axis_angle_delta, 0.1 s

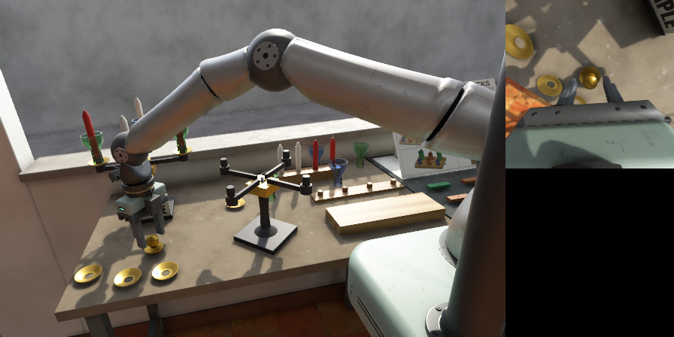R 406 571 49, 0 0 -100, 77 -64 0, 50. Base. Camera -282 416 488, 91 -14 -40, -18 -98 -7

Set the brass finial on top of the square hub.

position: 0.0 0.0 -1.5; rotation: 0.83 -0.56 0.04 0.1
base: 0.0 0.0 0.0
